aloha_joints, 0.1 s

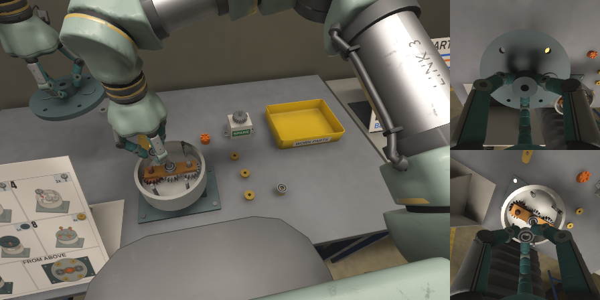R joints 114 1 -103 99 -94 89 -24, 401 84 211, 0 0 -100, 0 -100 0, 22, tips 0 -18 146, 17 10 147, -17 10 147. L joints 112 35 -108 71 -108 111 -63, 589 276 260, 0 0 -100, 50 -87 0, 33, tips 0 25 145, 22 -12 146, -20 -12 146. Torso joints 347. Camera 102 -10 574, 60 -12 -79, -18 -98 0
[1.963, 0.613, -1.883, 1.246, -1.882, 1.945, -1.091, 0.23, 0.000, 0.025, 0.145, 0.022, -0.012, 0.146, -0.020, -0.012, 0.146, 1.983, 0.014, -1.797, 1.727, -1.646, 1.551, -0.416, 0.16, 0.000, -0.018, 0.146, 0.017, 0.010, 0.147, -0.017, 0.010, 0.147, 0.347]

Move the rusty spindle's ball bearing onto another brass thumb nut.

[1.967, 0.611, -1.884, 1.245, -1.882, 1.949, -1.092, 0.13, 0.001, -0.002, 0.131, -0.015, 0.010, 0.115, 0.012, 0.005, 0.125, 2.020, 0.214, -1.802, 1.955, -1.656, 1.543, -0.388, 0.05, 0.000, -0.007, 0.141, -0.002, -0.001, 0.137, 0.001, 0.000, 0.137, 0.347]
